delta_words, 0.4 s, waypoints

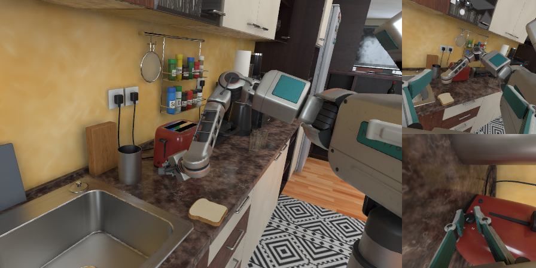R -101 478 916, -43 49 76, -47 -84 27, 23. L 308 84 355, -41 7 91, 91 -5 41, 144. Camera 518, 2 33 94, 100 -7 0

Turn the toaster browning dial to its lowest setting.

R left 2 up 2 tipnear 8 tipright 13 close 4
